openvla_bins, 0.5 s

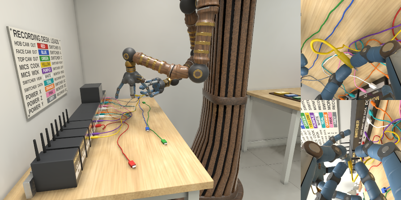R -53 -71 1303, -86 29 -42, 46 80 -38, 29, tips 0 -25 179, 24 0 179, 0 24 179, -25 0 179. L -111 -25 1198, 5 87 49, 0 50 -87, 6, tips 0 12 161, 115 0 177, -1 -13 161, -115 0 177. Base. Camera 436, -3 -97 -25

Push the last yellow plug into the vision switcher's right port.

128 128 128 128 128 128 38 128 128 128 128 128 128 128 128 128 128 128 128 128 128 128 128 128 128 0 128 128 128 128 128 128 128 128 128 128 128 128 133 90 188
